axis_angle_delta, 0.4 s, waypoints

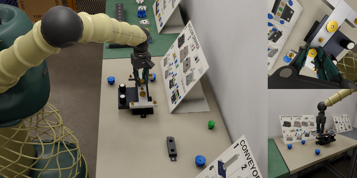R 657 8 132, 0 1 -100, -91 -41 0, 25. Camera 728 -1095 1017, -7 76 -65, 100 7 -3

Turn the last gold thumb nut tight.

position: -0.1 0.0 0.0; rotation: 0.00 0.01 -1.00 41.2; gripper: 0.0
